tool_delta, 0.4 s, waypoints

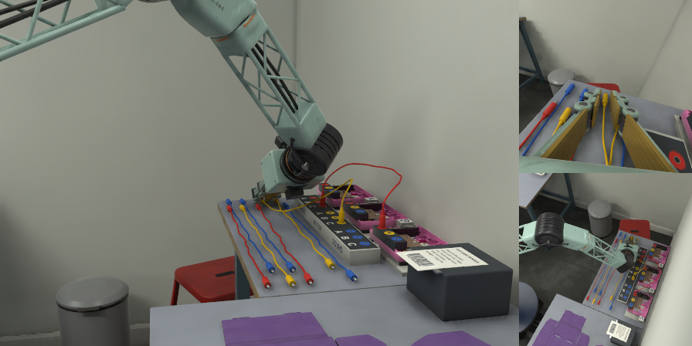R 10 359 1368, -32 50 80, 93 0 37, 21. Base. Camera 385, 0 21 98, 100 0 0

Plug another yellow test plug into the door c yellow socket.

R499500500500500499479 B500500500
